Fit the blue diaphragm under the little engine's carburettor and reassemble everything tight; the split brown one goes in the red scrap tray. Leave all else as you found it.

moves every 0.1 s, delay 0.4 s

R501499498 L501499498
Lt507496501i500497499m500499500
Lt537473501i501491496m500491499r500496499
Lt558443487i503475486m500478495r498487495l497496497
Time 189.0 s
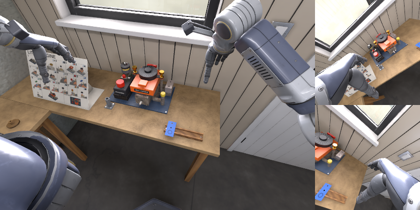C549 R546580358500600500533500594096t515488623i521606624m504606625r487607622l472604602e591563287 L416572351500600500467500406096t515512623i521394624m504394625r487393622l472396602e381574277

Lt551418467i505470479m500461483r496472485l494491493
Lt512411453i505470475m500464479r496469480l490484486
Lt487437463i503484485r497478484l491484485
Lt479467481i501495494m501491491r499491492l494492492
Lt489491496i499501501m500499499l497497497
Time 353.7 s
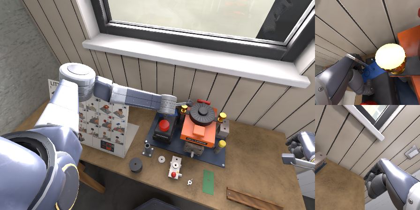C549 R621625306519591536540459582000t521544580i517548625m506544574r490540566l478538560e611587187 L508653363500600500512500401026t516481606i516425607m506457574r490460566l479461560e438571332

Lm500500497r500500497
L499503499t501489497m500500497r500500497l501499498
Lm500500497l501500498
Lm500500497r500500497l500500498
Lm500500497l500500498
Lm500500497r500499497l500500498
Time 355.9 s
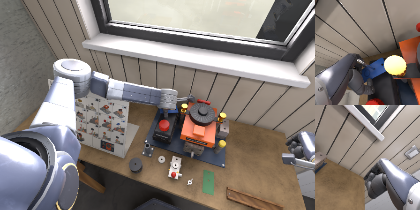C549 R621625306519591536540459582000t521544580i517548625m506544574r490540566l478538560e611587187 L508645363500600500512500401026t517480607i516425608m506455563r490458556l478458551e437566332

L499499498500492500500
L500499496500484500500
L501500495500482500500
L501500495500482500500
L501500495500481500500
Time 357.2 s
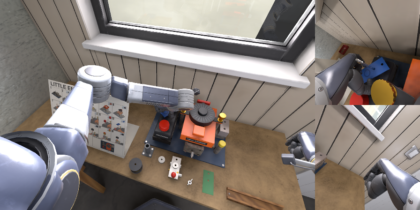C549 R621625306519591536540459582000t521544580i517548625m506544574r490540566l478538560e610587187 L509647360500600500561500421026t517480607i516425608m506455563r490458556l478458551e451574332

L499505499e501505499
L499504499e502501500
Lt499490497e502500500
hold
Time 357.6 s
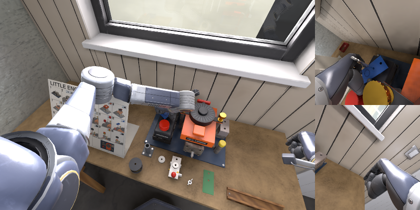C549 R621625306519591536540459582000t521544580i517548625m506544574r490540566l478538560e610586187 L510650360500600500563500422026t517480607i516425608m506455563r490458556l478458551e452575332

hold
hold
hold
Lt499492498i502509498
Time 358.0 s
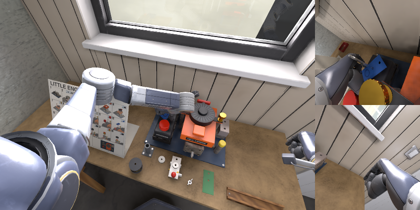C549 R621625306519591536540459582000t521544580i517548625m506544574r490540566l478538560e611586187 L510651360500600500562500422026t517480607i516425608m506455563r490458556l478458551e453575332

Lt500497499i501503499
Lt500501500i500499500
Lt500502501i499498500
Lt500504502i499496501
Lt499505504i499495503
Lt499505503i499496504m500501505r500500503l501502502
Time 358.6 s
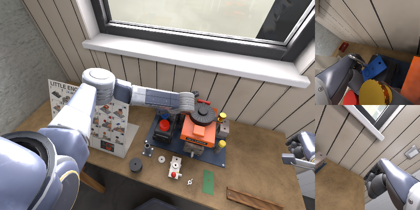C549 R621625306519591536540459582000t521544580i517548625m506544574r490540566l478538560e610587187 L510651360500600500562500422026t517481607i517425608m506455563r490458556l478458551e453575332

Lm500502507r500501504l501502505
Lm500502507r500502507l500501504
Lm500500506r500500504l500501503
Lm500500505r500500504l500500502
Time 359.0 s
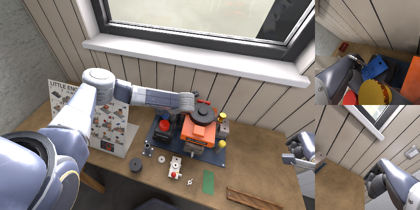C549 R621625306519591536540459582000t521544580i517548625m506544574r490540566l478538560e610587187 L510651360500600500562500422034t516486610i515420610m506455564r490458556l478459551e453575332

Lr500500502
Lt499500500l500500502
Lr500500502
Lr500500502l500500502
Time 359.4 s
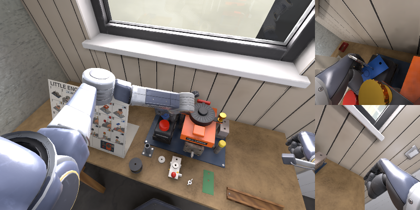C549 R621625306519591536540459582000t521544580i517548625m506544574r490540566l478538560e610586187 L510651360500600500562500422035t516488611i515419612m506457572r490459563l478461556e453575332

hold
Lr500501501l501500501
L499499500
L500497500
L501495500
L501495500
L501496500500499500500
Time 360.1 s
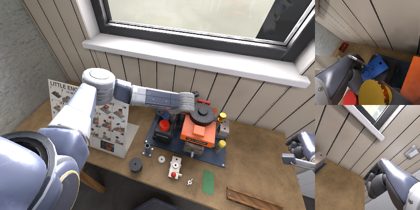C549 R621625306519591536540459582000t521544580i517548625m506544574r490540566l478538560e610587187 L510651360500600500562500422035t515487610i515419612m506457574r490460566l479461559e453575332

L500497498
L500499497
L500500497
L500500496
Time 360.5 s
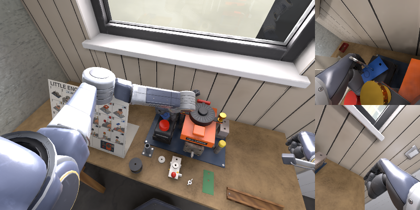C549 R621625306519591536540459582000t521544580i517548625m506544574r490540566l478538560e610587187 L510649360500600500563500422035t515487610i515419612m506457574r490460566l479461559e453575332

L499500496
L499501496
L499501497
L500501497
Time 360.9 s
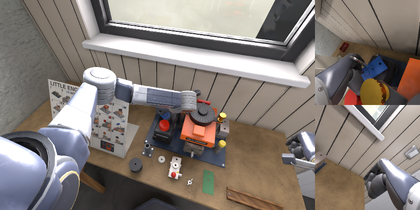C549 R621625306519591536540459582000t521544580i517548625m506544574r490540566l478538560e610587187 L511649359500600500563500422035t515487610i515419612m506457574r490460566l479461559e454575332

L499501497
L499501497
L498501497
L499501497
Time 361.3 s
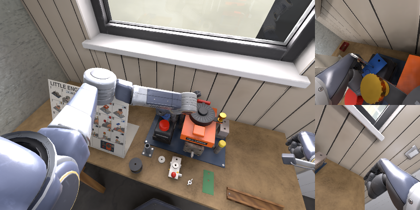C549 R621625306519591536540459582000t521544580i517548625m506544574r490540566l478538560e610587187 L511650358500600500563500422035t515487610i515419612m506457574r490460566l479461559e454575332

hold
L499500499
hold
hold
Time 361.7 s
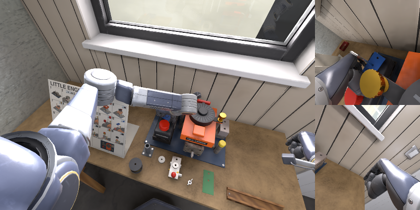C549 R621625306519591536540459582000t521544580i517548625m506544574r490540566l478538560e610587187 L511650357500600500563500422035t515487610i515419612m506457574r490460566l479461559e454576332

hold
L499500498
hold
L499500498
L499500497
hold
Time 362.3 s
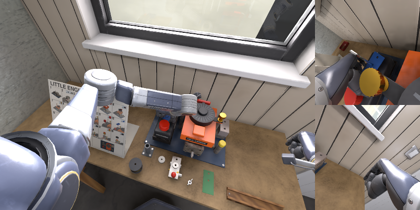C549 R621625306519591536540459582000t521544580i517548625m506544574r490540566l478538560e610587187 L511651356500600500563500422035t515487610i515419612m506457574r490460566l479461559e454576332

L499500498
L500500498
hold
L499499498
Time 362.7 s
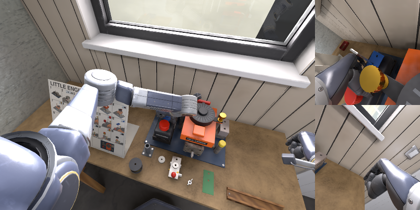C549 R621625306519591536540459582000t521544580i517548625m506544574r490540566l478538560e610587187 L511651356500600500563500422035t515487610i515419612m506457574r490460566l479461559e454576332

L499499498
L499500498
hold
hold
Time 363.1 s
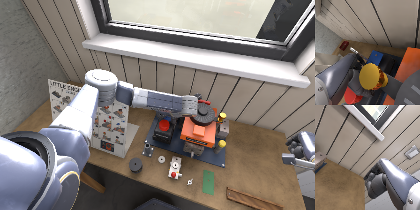C549 R621625306519591536540459582000t521544580i517548625m506544574r490540566l478538560e610587187 L511651355500600500563500422035t515487610i515419612m506457574r490460566l479461559e454576332

hold
hold
hold
hold
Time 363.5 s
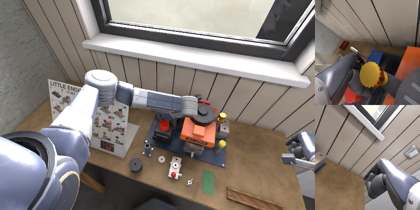C549 R621625306519591536540459582000t521544580i517548625m506544574r490540566l478538560e610587187 L511651355500600500563500422035t515487610i515419612m506457574r490460566l479461559e454577332

L498494500
L497487500
L497476500e496486503
L497468499500501500500e495482503
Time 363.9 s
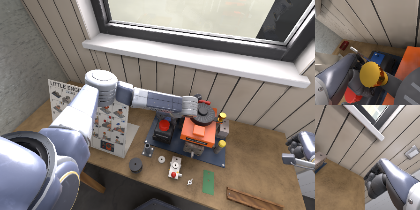C549 R621625306519591536540459582000t521544580i517548625m506544574r490540566l478538560e610587187 L511651355500600500563500422035t515487610i515419612m506457574r490460566l479461559e454577331

L497468496500507500500e491480503
L496472492500512500500
L496479489500515500500
L496485489500517500500
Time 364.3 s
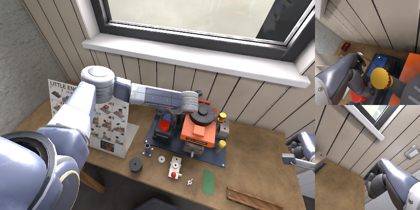C549 R621625306519591536540459582000t521544580i517548625m506544574r490540566l478538560e610587187 L511642355500600500563500422035t515487610i515419612m506457574r490460566l479461559e452572332

L496489489500519500500
L497491488500519500500e483489498
L498491487500518500500e486489498
L500492485500518500500t501497497i501503496e486488499
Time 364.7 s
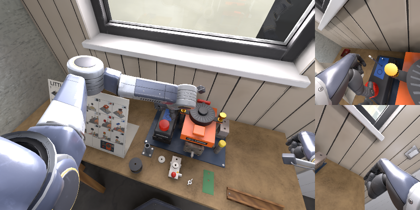C549 R621625306519591536540459582000t521544580i517548625m506544574r490540566l478538560e611586187 L509632351500600500544500410035t515487610i515419612m506457574r490460566l479461559e445565333

L502493483500518500500t501494500i501506499m500500499r500500499
L504492482500518500500t501497497i501502497m500500501r499500500
L507494480500518499500t500494499i501506498m500500499r500500499l500500499
L510495477500518499500t500501498i500499498m500500501r500500501l500500501
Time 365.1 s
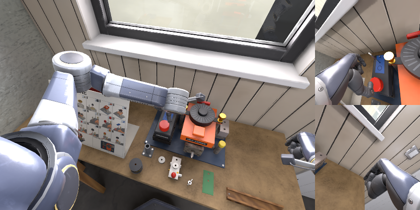C549 R621625306519591536540459582000t521544580i517548625m506544574r490540566l478538560e610587187 L509628346500600500517500401034t515487610i515420611m506457574r490460566l479461559e438560332

L512496476500518500500t500496498i500504498m500500499r500500499l500500499e500494501
L513496476500519500500t500503499i499497500m500500501r500500501l500500501e504494500
L513496475500519500500e502495501
L512496475499518500500e504498500
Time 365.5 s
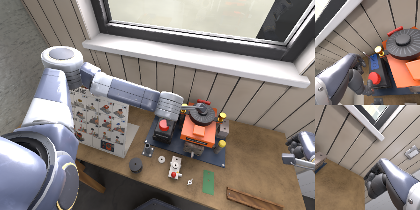C549 R621625306519591536540459582000t521544580i517548625m506544574r490540566l478538560e611587187 L512626338500600500493500400026t516482608i516425608m506457574r490460566l479461559e436558332

L512496475499518500500t500501500e503496501
L512496475500518500500i500499500e505497501
L512495476500518499500e505497500
L512496476500518499500e503497501
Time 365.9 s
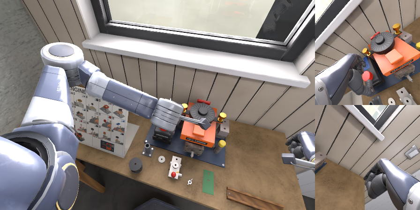C549 R621625306519591536540459582000t521544580i517548625m506544574r490540566l478538560e610587187 L518624326500600500462500407029t516484607i516423608m506457574r490460567l479461560e437556332

L512497476500519500500e506496501
L512498476500519500500
L512500477500518500500
L513501478500518500500
